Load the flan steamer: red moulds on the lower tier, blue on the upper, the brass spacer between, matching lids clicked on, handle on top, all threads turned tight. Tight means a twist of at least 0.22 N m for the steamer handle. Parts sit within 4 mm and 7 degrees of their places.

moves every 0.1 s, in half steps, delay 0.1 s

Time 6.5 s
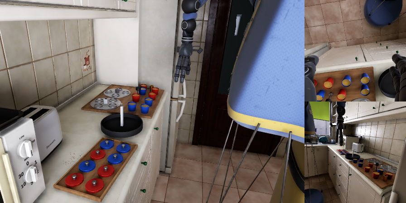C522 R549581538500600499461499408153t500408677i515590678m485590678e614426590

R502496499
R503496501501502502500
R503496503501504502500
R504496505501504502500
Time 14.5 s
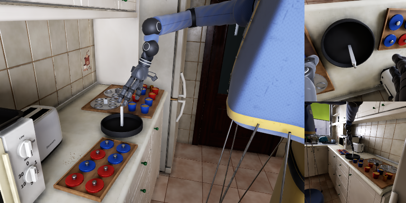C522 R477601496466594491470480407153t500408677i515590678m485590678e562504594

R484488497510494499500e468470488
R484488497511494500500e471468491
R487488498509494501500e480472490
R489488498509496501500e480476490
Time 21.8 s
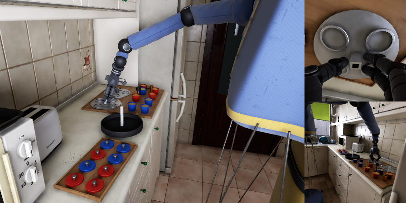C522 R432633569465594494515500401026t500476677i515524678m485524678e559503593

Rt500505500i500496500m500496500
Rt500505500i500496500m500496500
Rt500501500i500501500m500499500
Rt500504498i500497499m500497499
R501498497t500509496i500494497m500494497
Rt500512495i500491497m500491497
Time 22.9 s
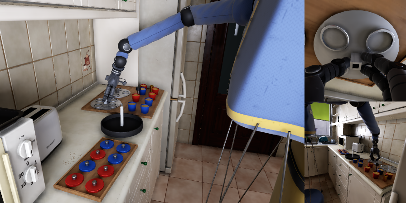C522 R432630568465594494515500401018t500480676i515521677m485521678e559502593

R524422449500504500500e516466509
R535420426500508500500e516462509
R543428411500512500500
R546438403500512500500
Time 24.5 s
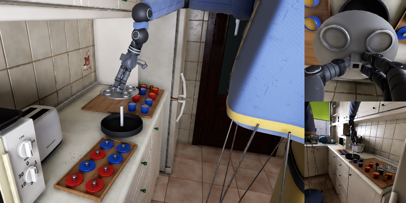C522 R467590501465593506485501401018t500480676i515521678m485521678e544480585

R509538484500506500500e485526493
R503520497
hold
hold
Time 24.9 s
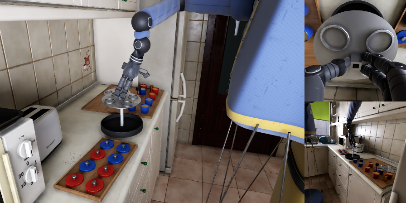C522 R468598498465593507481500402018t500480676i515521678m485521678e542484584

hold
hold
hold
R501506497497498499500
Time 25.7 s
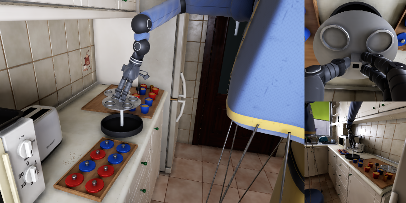C522 R468601498466594504483498401018t500480676i515521678m485521678e544487585

R502516495500500500500
R502514495
R503514497
R501512497
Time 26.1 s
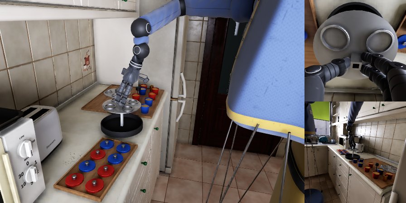C522 R468606498467594503483498401018t500480676i515521678m485521678e544490585

R501510497
R501504497
hold
R503496497
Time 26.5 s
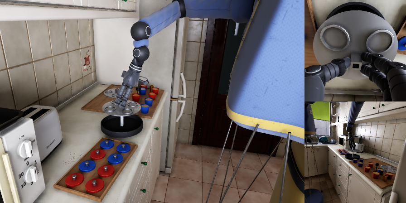C522 R468608498467594503483498401018t500480676i515521678m485521678e544492585

hold
hold
hold
R501510497
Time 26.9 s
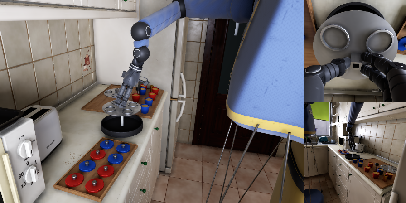C522 R468608498467594503483498401018t500480676i515521678m485521678e544492585

R501526497e503516503
R501548497
R501560497500500500500
R503570497
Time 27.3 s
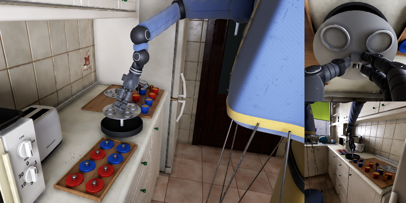C522 R468615498467594503483498401018t500480676i515520677m485521678e543498585

R501564497e503546497
R503558497e504538501
R503548497
R503532497
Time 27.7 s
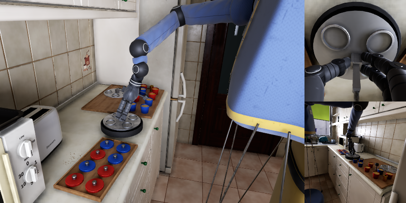C522 R468629498467594503483498401018t500481676i515520677m485521678e543506584

R503520497
hold
hold
R501498497t500509497m500491497
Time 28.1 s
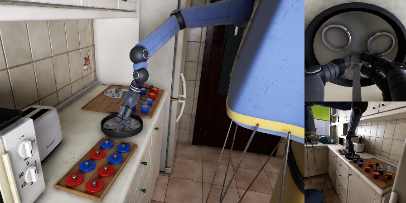C522 R468633498467594503483497401017t500481676i515520677m485520678e543509584

hold
R501500497t500507498i500494499m500493498
Rt500502499i500498499m500498499
Rt500499500i500501500m500501500
Rt500498500i500502500m500502500
Rt500497500i500503500m500503500
Rt500496500i500504500m500504500
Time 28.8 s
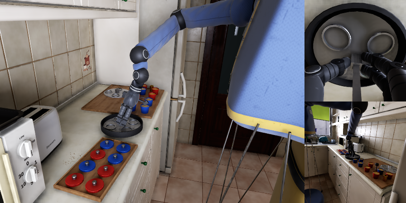C522 R468634498467594503483497401022t500478676i515522677m485523678e543509584

R501496497i500504500
Rt500497500i500502500m500502500
Rt500498500
R499496496503506501500t500498500
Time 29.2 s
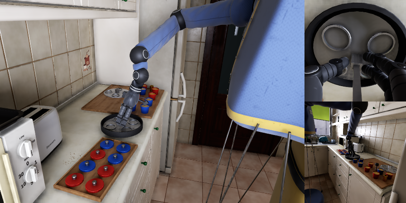C522 R468634498467594503483497401028t500475676i515525677m485526678e543509584

R498496494503510503500i500501500
R498496494505512502500t500499500
R499498496505512502500
hold
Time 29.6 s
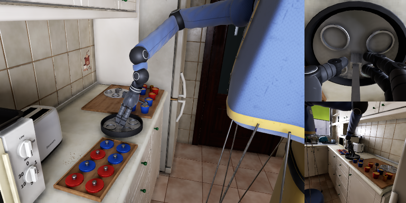C522 R468633497465593508476500403030t500473676i515526678m485526678e539509581

hold
hold
hold
Rt500503500i500497500m500496500
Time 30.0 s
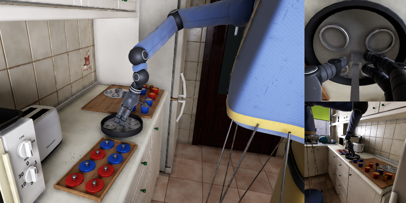C522 R468634497465593509475500403030t500473676i515526678m485526678e539509581

Rt500504500i500496500m500495500
Rt500504500
Rt500504500i500496500m500495500
Rt500504500i500496500m500495500
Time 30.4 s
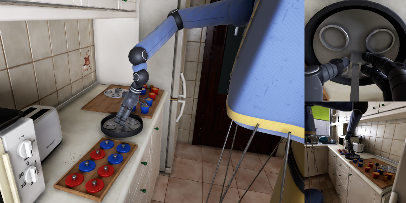C522 R468634497465593509475500403021t500478676i515522678m485521678e539509581

Rt500504500m500501500
Rt500501500i500499500m500498499
Rt500505498i500497499m500495498
Rt500509496i500493498m500490497
Rm500491497
Rt500509497i500493498
R503494497500498500500
R503492497500496500500i500493498m500491498
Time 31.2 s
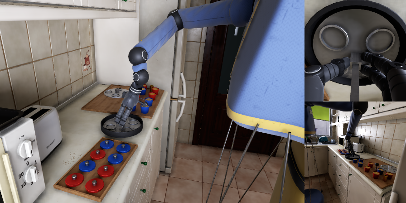C522 R468633497465593509475500403019t500479676i515521678m485520678e539509581

R501494497500492500500t500510496i500492497m500491497
R501494497500490500500t500511496m500490497
R501496497
R501500497
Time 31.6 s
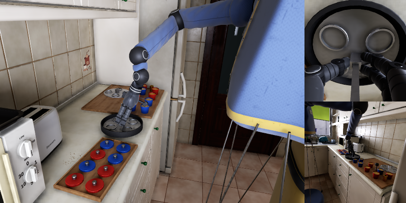C522 R468633497465593507480500402018t500479676i515520678m485520678e541509582

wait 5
R504500499
hold
hold
Rt500505498i500496499m500495498
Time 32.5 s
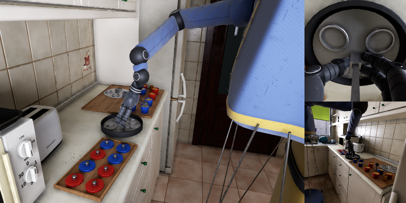C522 R468634497465593507480499402020t500478676i515521678m485520678e541510582

Rt500499500i500499500m500499500
Rt500498500i500502500m500501500
R501498497t500497500i500503500m500503500
Rt500497500i500504500m500504500
R501498497t500492500i500509500m500509500
Rt500485500i500519500m500516500
Rt500482500i500526500m500518500
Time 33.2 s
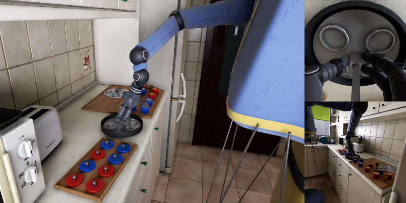C522 R468634498465593507480500402037t500470676i515529677m485529679e541510582

Rt500486500i500525499
Ri500519499
Ri500514499
Ri500509500
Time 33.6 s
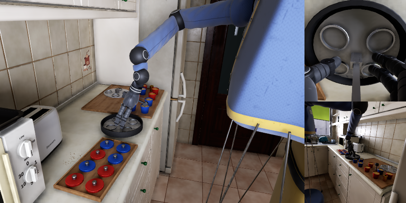C522 R468634498465593506480499402067t500457676i515551677m485542678e541510582

R501490497i500502501
R501474497i500492501e501480502
R501448497i500487501
R499422496i500488501
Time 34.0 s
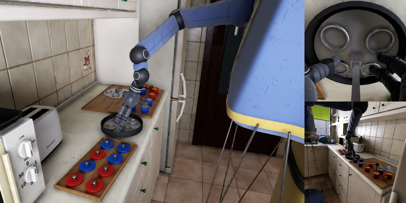C522 R468631498465593507480500402069t500456676i515552677m485542678e541506583

R501404496
R499394496e503428508
R500388500e507422508
R500386506e519422510
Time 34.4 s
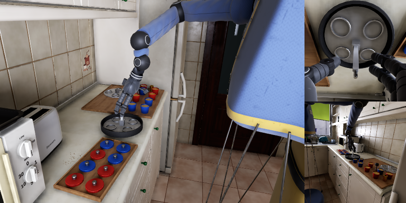C522 R468611498465593507481499402064t500456676i515543678m485542678e542492584

R503402527501494497500
R507432557500486494500
R510464583499478492500
R513500597499474490500e603506551
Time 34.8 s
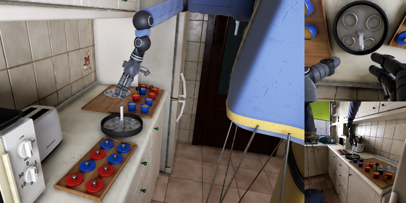C522 R469593508467594503490500401064t500456676i515543678m485542678e555483591

R515524603500474489500e596518545
R514532601501474491500e589518536
R514536601501474491500e581518531
R514534601501474491500e570520524
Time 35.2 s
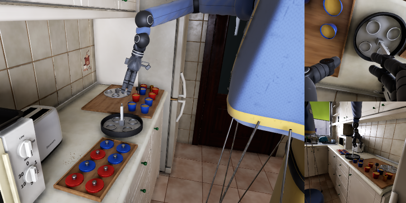C522 R472600530474597497509500400064t500456676i515543678m485542678e573486599

R512528602502474493500e560508519
R516538600504474492500
R514530601504474492500
R516534600504474492500
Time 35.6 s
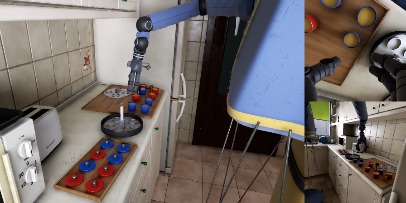C522 R474606549480598494526500403064t500456676i515543678m485542678e583488602

R514532601504474492500
R514532599506474492500e510502503
R514530595506476492500
R512528589506478492500
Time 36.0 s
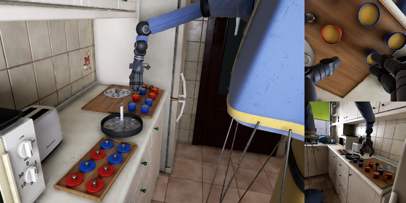C522 R477614571487599493544499410064t500456676i515543678m485542678e586489603

R511522574504482494500
R509516550505486496500
R507506527504492499500
R503500508
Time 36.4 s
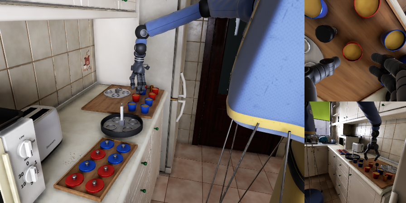C522 R479619585491599494555499416064t500456676i515543678m485542678e586490603

hold
hold
R501496497
hold
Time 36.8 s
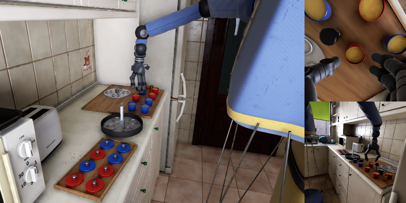C522 R479619586491599494555500416064t500456676i515543678m485542678e586490603

hold
R501494497
hold
hold
hold
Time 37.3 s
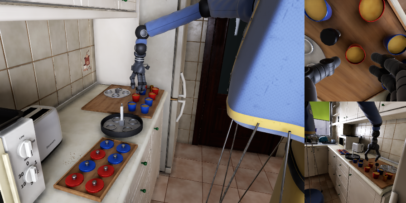C522 R479619586491599494555500416064t500456676i515543678m485542678e586490603

R499512498e489502498
R499528498
R499542498
R499548498
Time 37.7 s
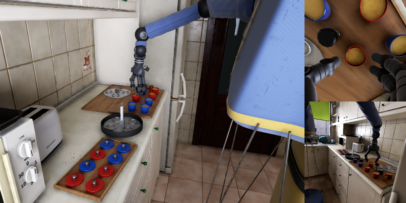C522 R479624586491599494555500416064t500456676i515543678m485542678e584491602

R501542497
R501526497
R503510497
hold
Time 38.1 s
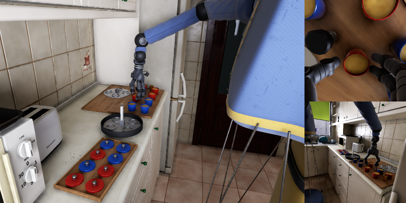C522 R479631586492599494555500416064t500456676i515543678m485542678e582495602

R501496496
hold
hold
hold
Rt500505500i500495500m500495500
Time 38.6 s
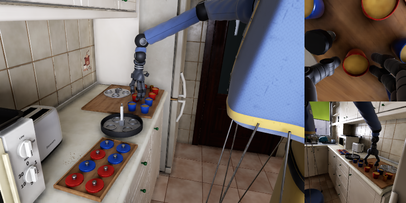C522 R479631586491599494555500416064t500456676i515543678m485542678e582495602

hold
Ri500495500m500495500
Rt500505500i500495500m500494500
Rt500505500i500495500m500494500
Rt500505500i500495500m500494500
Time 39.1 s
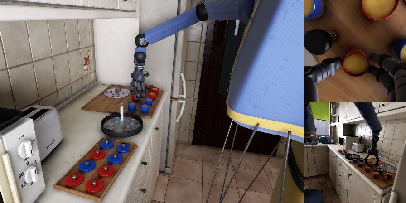C522 R479631586491599494555500416050t500463676i515536678m485535679e582495602

Rt500505500i500495500m500494500
Rt500499500i500495500m500499500
Rt500502499i500498499m500497499
Rt500507498i500496499m500494498
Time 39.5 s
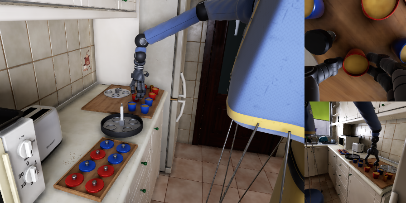C522 R479631586491599494555500416046t500464677i515532678m485532679e582495602

Rt500513497i500493498m500491497
Rt500513497i500492498m500491498
Ri500491498
Rt500512497m500490498
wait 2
R501478497
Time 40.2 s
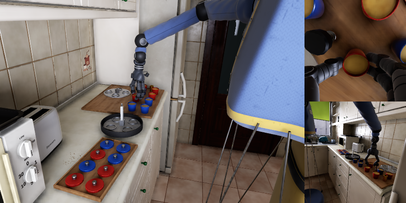C522 R479632586491599494555500416044t500466676i515532678m485532678e582495602

R501458496
R495432480
R491420457e495466498
R480424426500502500500e482468496
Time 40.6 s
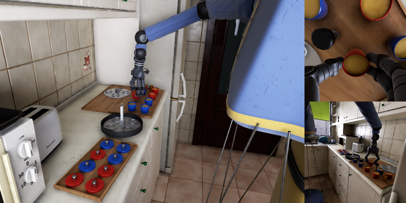C522 R478622584491599494555500416044t500466676i515532678m485532678e584490602

R475442405500504500500e464482489
R472460391499504498500e453490487
R471468387499504498500e443492482
R471470387500504500500e443492482
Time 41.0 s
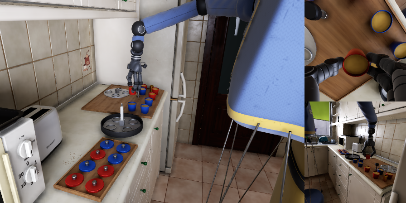C522 R473611564491599495553500415044t500466676i515532678m485532678e575486600

R471472387500506500500e440496479
R471470387e434494475
R472474385499504498500e431496471
R470468385498504501500e432492469
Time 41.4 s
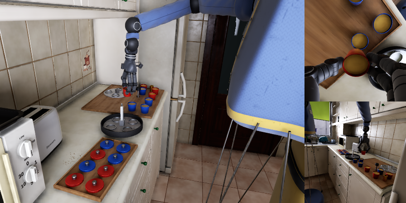C522 R466605538491599496549501413044t500466676i515532678m485532678e561484594

R473472387498504501500e434494468
R473470387500504500500e427492462
R473472387500504500500e423494457
R470474385498504501500e424496453
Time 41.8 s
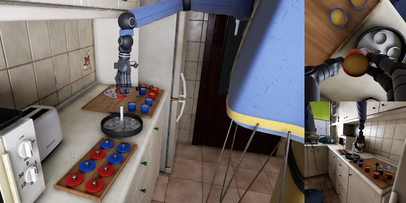C522 R461601518491599496547501412043t500466676i515532678m485531678e545481586

R471478387498504501500e425498450
R475504392500506500500e424514448
R477532404500506500500e429528449
R486566435500506500500
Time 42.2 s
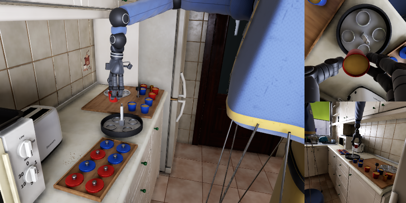C522 R455600495491599496543501410043t500466676i515532678m485531678e529483574

R494582466498504501500
R500572489498504501500
R503546497
R503520497
